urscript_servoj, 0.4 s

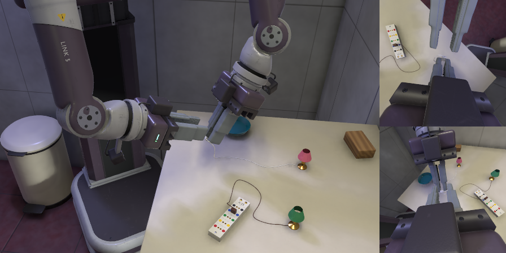R joints -1 81 0 77 -99 -66 24, 516 24 118, 0 90 -43, 100 1 1, 23. L joints -1 57 29 67 52 39 -134, 509 69 80, -1 -50 -87, -100 0 1, 9. Torso joints 813. Camera 1012 -239 551, -71 36 -61, 45 89 1
servoj([-0.0243, 1.4118, 0.0004, 1.3414, -1.7253, -1.1569, 0.4125]) # right
rq_move(193) # right
servoj([-0.0192, 0.9933, 0.5025, 1.1726, 0.9095, 0.6875, -2.3332]) # left
rq_move(231) # left
set_torso([0.813])

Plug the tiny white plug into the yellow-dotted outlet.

servoj([-0.0428, 1.4079, 0.0085, 1.3517, -1.7026, -1.1481, 0.3982]) # right
servoj([-0.0190, 0.9916, 0.5040, 1.1741, 0.9106, 0.6866, -2.3347]) # left
rq_move(254) # left
